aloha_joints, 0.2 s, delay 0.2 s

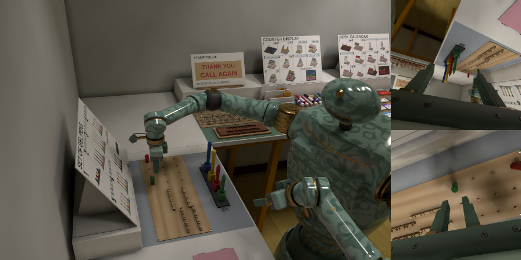R joints 107 57 -96 74 -121 107 3, 581 -429 85, -1 0 -100, -34 -94 0, 25. L joints 90 38 -65 130 115 -76 21, 385 -7 197, -2 -71 -71, 100 -2 0, 80. Torso joints 220. Base. Camera 990 510 901, -45 -72 -53, -87 50 5
[1.578, 0.656, -1.131, 2.273, 2.004, -1.333, 0.371, 0.73, 1.872, 0.991, -1.675, 1.295, -2.113, 1.866, 0.051, 0.23, 0.220, 0.000, 0.000, 0.000]

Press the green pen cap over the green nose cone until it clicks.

[1.577, 0.657, -1.130, 2.272, 2.005, -1.333, 0.369, 0.73, 1.824, 0.954, -1.674, 1.219, -2.096, 1.793, -0.047, 0.23, 0.220, 0.000, 0.000, 0.000]
